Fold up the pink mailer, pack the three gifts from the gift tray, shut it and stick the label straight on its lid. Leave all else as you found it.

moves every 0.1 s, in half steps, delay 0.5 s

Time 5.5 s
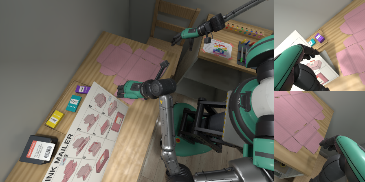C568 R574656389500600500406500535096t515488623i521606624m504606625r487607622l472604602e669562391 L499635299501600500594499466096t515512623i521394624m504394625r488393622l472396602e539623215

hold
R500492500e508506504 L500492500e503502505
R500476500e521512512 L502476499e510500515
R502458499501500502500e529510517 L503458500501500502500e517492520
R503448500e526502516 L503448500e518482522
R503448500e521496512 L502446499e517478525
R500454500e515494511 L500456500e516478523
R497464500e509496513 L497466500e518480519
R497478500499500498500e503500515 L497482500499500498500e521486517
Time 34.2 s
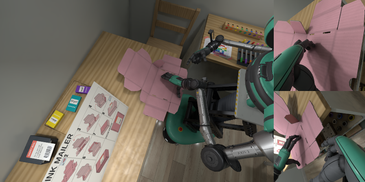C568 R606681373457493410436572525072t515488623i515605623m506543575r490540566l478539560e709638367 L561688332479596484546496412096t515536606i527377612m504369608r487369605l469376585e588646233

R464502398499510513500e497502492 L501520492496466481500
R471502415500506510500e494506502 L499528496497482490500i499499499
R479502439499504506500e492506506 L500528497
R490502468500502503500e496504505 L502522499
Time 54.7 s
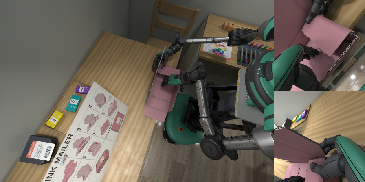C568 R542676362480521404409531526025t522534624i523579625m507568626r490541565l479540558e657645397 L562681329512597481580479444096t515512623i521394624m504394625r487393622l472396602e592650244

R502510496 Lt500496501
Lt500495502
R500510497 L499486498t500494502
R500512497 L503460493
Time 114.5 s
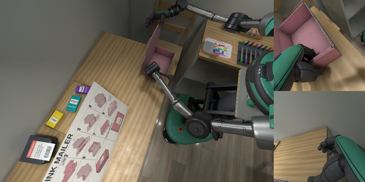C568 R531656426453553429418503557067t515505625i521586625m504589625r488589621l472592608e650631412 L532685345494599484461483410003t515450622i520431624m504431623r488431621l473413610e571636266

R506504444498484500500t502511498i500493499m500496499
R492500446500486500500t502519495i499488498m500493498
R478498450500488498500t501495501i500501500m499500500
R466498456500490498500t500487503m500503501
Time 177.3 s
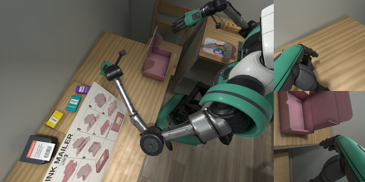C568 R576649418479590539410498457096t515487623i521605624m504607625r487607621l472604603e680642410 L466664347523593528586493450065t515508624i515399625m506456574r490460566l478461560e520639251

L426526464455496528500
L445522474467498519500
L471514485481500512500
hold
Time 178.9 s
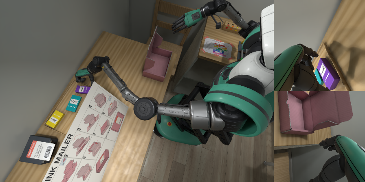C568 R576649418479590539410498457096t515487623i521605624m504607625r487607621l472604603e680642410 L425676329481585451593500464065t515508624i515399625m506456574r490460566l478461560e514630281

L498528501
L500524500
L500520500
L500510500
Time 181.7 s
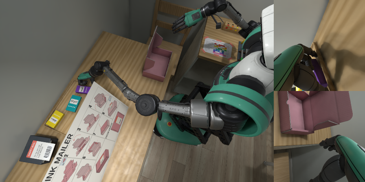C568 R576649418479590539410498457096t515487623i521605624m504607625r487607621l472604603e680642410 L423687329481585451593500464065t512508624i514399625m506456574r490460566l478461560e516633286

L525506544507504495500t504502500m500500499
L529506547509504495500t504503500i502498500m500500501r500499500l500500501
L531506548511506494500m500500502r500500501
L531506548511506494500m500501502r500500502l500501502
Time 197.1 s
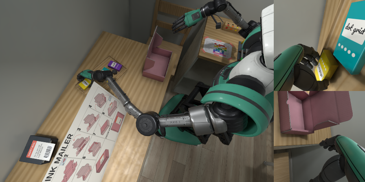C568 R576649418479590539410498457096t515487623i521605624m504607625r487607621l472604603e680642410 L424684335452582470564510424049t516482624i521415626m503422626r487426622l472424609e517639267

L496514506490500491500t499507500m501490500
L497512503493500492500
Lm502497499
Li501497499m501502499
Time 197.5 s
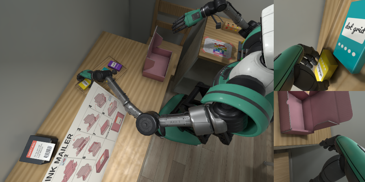C568 R576649418479590539410498457096t515487623i521605624m504607625r487607621l472604603e680642410 L423684334453583469564508424053t516484624i521412626m503421626r487423622l472421609e517639267

Li501496500m500503500
Lt500496500i501500499r500503500l501502500
Lt500494500i501505500m499505500r500505500l501504500
Li500504500m500505500r500505500l500504500
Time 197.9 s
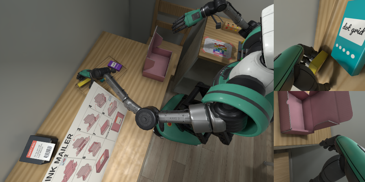C568 R576649418479590539410498457096t515487623i521605624m504607625r487607621l472604603e680642410 L423685335457583464564500424066t515491624i520410626m504410626r487414622l472412609e516637273

Lt500495500i500507500m500505500r500505500l500504500
Lt500496500m500505500r500505500l500504500
Lt500496500m500505500r500505500l500504500
Lt500501500i501506500m500499500r500505500l500504500
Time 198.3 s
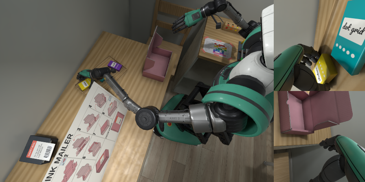C568 R576649418479590539410498457096t515487623i521605624m504607625r487607621l472604603e680642410 L423685335457583464564500424064t515490624i521410625m504413625r487415622l472413610e516637273

Lm500499500r500505500l500504500
Li501506500r500505500l500504500
Li501506500r500505500l500504500
Lr500505500l500504500
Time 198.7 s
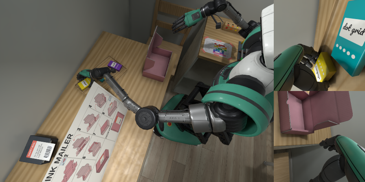C568 R576649418479590539410498457096t515487623i521605624m504607625r487607621l472604603e681642410 L423685335457583464564500424054t515486624i520414625m504418625r487422622l473419610e516637273

Lr500505500l500504500
Lt500493500i500502500m500502500r500493500l500496500
Lt501486499i500505500m500504499
Lt501481498i500509500m500505499
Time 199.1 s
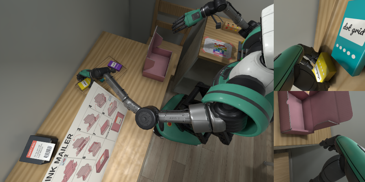C568 R576649418479590539410498457096t515487623i521605624m504607625r487607621l472604603e680642410 L423685335457583464564500424054t515487624i520418625m504417626r487428622l472424609e516637273

Li500510499
Lt501483497i500512499m500507499r500501500l500501500
hold
hold
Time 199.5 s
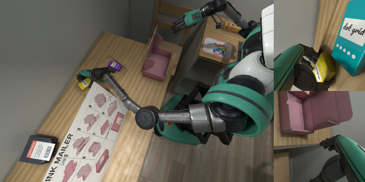C568 R576649418479590539410498457096t515487623i521605624m504607625r487607621l472604603e680642410 L423685335457583464564500424052t515486624i521419625m504418626r487428622l472425610e516637273

hold
L509478507
L521452516
L532428522
L545420523499502498500e490480480
L565418524500506496500
L579418521500508494500
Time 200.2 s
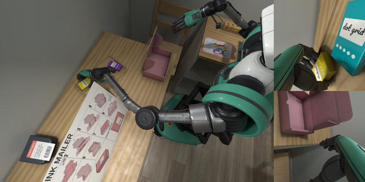C568 R576649418479590539410498457096t515487623i521605624m504607625r487607621l472604603e681642410 L423685335457583464564500424050t515484624i520419625m504418625r487425622l472423610e516637273

L587420520500510494500
L590420522502510493500
L592420523501510491500
L590420523499510492500
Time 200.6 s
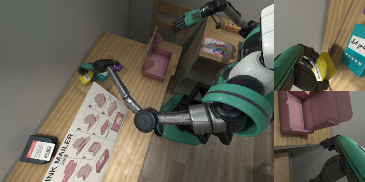C568 R576649418479590539410498457096t515487623i521605624m504607625r487607621l472604603e680642410 L431670340457583464563499423050t515484624i521419625m504419625r487425622l472423610e515635270

L590418522499510492500
L590418522501510491500
L590418523502510493500
L590418523500510494500
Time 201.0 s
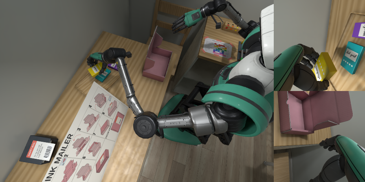C568 R576649418479590539410498457096t515487623i521605624m504607625r487607621l472604603e680643411 L450654345458585468557498418050t515484624i521419625m504419625r487425622l472423610e514632265

L590420523499510492500e492468541
L590420523499510492500
L590418523499510492500e491450544
L592422523502510493500e488428530
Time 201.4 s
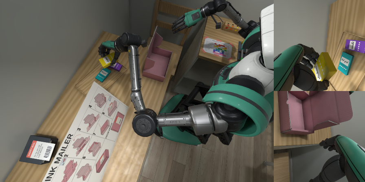C568 R576649418479590539410498457096t515487623i521605624m504607625r487607621l472604603e680643411 L469637349460587471551495414050t515484624i521419625m504419625r487425622l472423610e512628266

L599434524500516494500e489414515
L609454523497524493500e494416507
L615480521497530493500e498430501
L619502519498536494500e502454506
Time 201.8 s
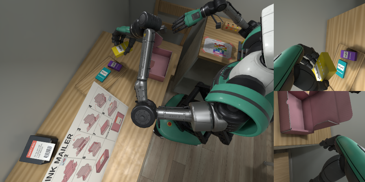C568 R576649418479590539410498457096t515487623i521605624m504607625r487607621l472604603e681642410 L488620354462589474544492411050t515484624i521419625m504419625r487425622l472423610e511623274

L619516519498540494500
L619520519497542493500
L619524519495542493500
L617528520496542495500
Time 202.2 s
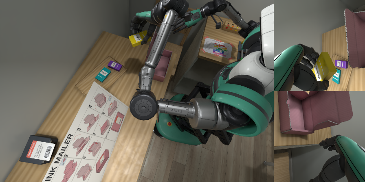C568 R576649418479590539410498457096t515487623i521605624m504607625r487607621l472604603e680642410 L509608359463590478531490405050t515484624i521419625m504419625r487425622l472423610e509607279

L601548524501538497500
L576574525507532502500
L538596526512522504500
L506610526517514504500
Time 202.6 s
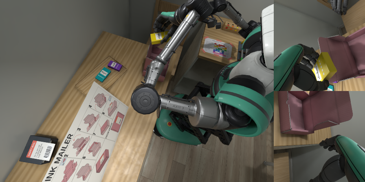C568 R576649418479590539410498457096t515487623i521605624m504607625r487607621l472604603e680642410 L534612363461591487502487401050t515484624i521419625m504419625r487425622l472423610e510602283

L490616525519508506500
L486618525520506507500
L486616525520506507500
L487610522519506506500t500483497
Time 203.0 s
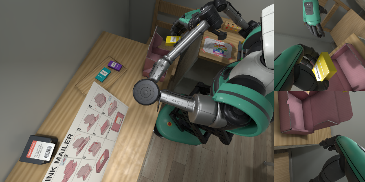C568 R576649418479590539410498457096t515487623i521605624m504607625r487607621l472604603e680642410 L553624368458591499477488403050t515484624i521419625m504419625r487425622l472423610e512607291

L487592518515506505500
L490568512512504504500
L494536507508502503500
L497514503
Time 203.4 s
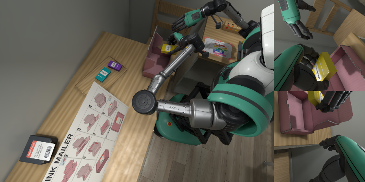C568 R576649418479590539410498457096t515487623i521605624m504607625r487607621l472604603e680642410 L552649374454588513471500404050t515484624i521419625m504419625r487425622l472423610e512621284

hold
hold
L486514503
L472530506
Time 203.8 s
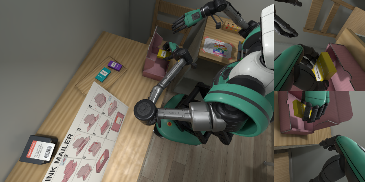C568 R576649418479590539410498457096t515487623i521605624m504607625r487607621l472604603e681642410 L550666378452585524468508406050t515484624i521419625m504419625r487425622l472423610e514632277

L474548506499500498500
L484556504
L493556503
L496550501
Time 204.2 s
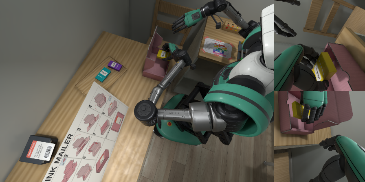C568 R576649418479590539410498457096t515487623i521605624m504607625r487607621l472604603e680642410 L549667379452584524467509406050t515484624i521419625m504419625r487425622l472423610e515633276

L498540501
L498528501
L500514500
hold
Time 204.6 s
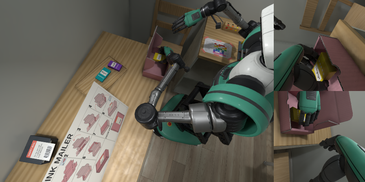C568 R576649418479590539410498457096t515487623i521605624m504607625r487607621l472604603e681642410 L545677380453585524467508406050t515484624i521419625m504419625r487425622l472423610e516636273

hold
Lt501491499i500506500m500503500
Lt501500500i500500501m500501500
Lt500501500i500499500m500499500r500499500l500499500
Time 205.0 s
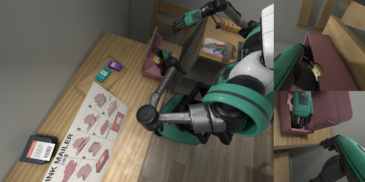C568 R576649418479590539410498457096t515487623i521605624m504607625r487607621l472604603e680642410 L544685380453585524467508406050t514484624i521419625m504419625r487425622l472423610e517639272

Lt500502500i500499500m500499500r500498500l500498500
L500498500t500502500i500498499m500498500r500497500l500497500
L500498500t500503500i500497500m500497500r500496500l500496500
Lt501510500i500492500m500492500r500487500l501491500
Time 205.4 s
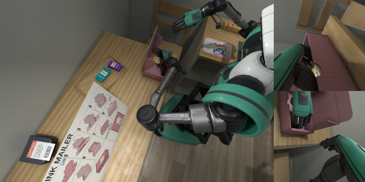C568 R576649418479590539410498457096t515487623i521605624m504607625r487607621l472604603e681642410 L544685380452585524467508406051t514484624i521419626m504418626r487425622l472423610e517640272

Lt501514500i500488500m500488500r500483500l500487498
Lt501516500i500487500m500486500r500482500l500486496
Lm500492500l500490496
Lt501506500i500497500m500496499
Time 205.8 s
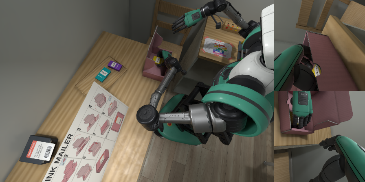C568 R576649418479590539410498457096t515487623i521605624m504607625r487607621l472604603e680642410 L544685380453585524468508406055t514487624i521417625m504416626r487423622l472421610e517640272

hold
hold
L500498500
hold
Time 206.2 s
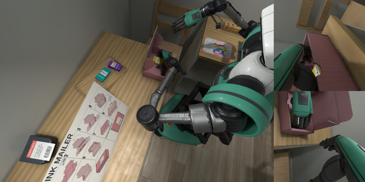C568 R576649418479590539410498457096t515487623i521605624m504607625r487607621l472604603e680642410 L544685380453585524467508406085t514502624i521402626m504403626r487404622l472406607e517640272

Lt500499500
L501488497m500501500
L504468494e489482500
L512444493
L527426492
L537408490498498501500
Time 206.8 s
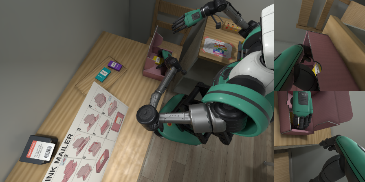C568 R576649418479590539410498457096t515487623i521605624m504607625r487607621l472604603e680642410 L544685380453585524467508406090t515506624i521401626m504401625r487401622l472402605e517640272

L539396490496494500500
L535388491494488500500e492458563
L531384492489482500500
L527382492487480501500
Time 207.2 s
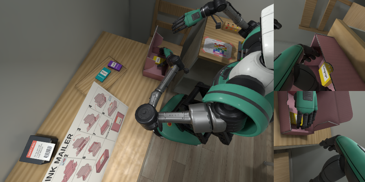C568 R576649418479590539410498457096t515487623i521605624m504607625r487607621l472604603e680642410 L546677379453585524468509406088t515505624i521401626m504401625r487401622l472402605e516637273

L525380493487480501500
L515382490489478500500e513426579
L502384489490472497500e506400555
L468402484495466493500e491388505
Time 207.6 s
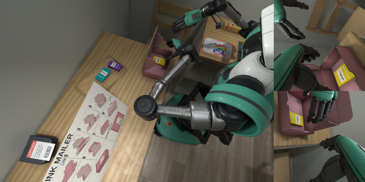C568 R576649418479590539410498457096t515487623i521605624m504607625r487607621l472604603e680642410 L553654377451585519473506404088t515505624i521401626m504401625r487401622l472402605e514630281

L424434480503460486500e479410450
L391462477511456483500e473464423
L378478478514456482500e476502421
L378488478514458482500
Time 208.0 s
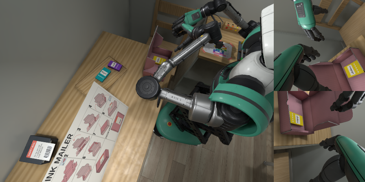C568 R576649418479590539410498457096t515487623i521605624m504607625r487607621l472604603e680642410 L557630374450586504489498401088t515505624i521401626m504401625r487401622l472402605e515618298

L378488478515458484500
L380490477516458485500
L380492477514458486500
L382506476512460487500
